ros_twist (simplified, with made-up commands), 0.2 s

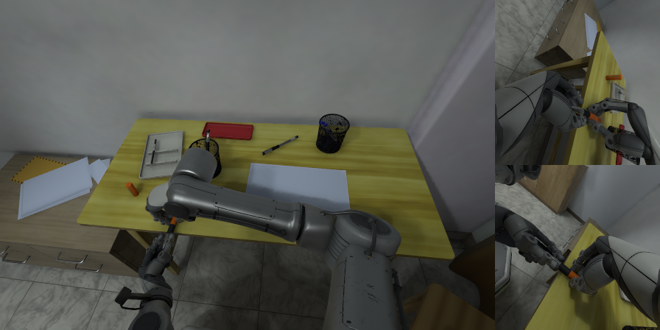R 466 88 16, 1 0 -100, -10 100 0, 9, tips 16 33 135, 26 60 135, 6 58 134, -12 55 131. L 411 86 8, 100 -8 -4, -4 -73 68, 24, tips 15 -31 134, 26 -71 135, 7 -71 135, -11 -43 71. Base. Camera 199 -199 627, 61 14 -78, 16 -99 -6

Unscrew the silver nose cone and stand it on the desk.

right_twist: {linear: {x: 0.000, y: 0.000, z: 0.000}, angular: {x: 0.00, y: 0.00, z: 0.00}}
right_gripper: {position: 0.000}
right_thumb: {thumb_x: 0.000, thumb_y: 0.000, thumb_z: 0.000}
right_index: {index_x: 0.000, index_y: 0.000, index_z: 0.000}
right_middle: {middle_x: 0.000, middle_y: 0.000, middle_z: 0.000}
right_ring: {ring_x: 0.000, ring_y: 0.000, ring_z: 0.000}
left_twist: {linear: {x: 0.005, y: 0.003, z: 0.000}, angular: {x: 0.16, y: -0.10, z: 0.01}}
left_gripper: {position: 0.024}
left_thumb: {thumb_x: 0.000, thumb_y: 0.000, thumb_z: 0.000}
left_index: {index_x: 0.000, index_y: 0.000, index_z: 0.000}
left_middle: {middle_x: 0.000, middle_y: 0.000, middle_z: 0.000}
left_ring: {ring_x: 0.000, ring_y: 0.000, ring_z: 0.000}
cmd_vel: {linear: {x: 0.000, y: 0.000}, angular: {z: 0.00}}
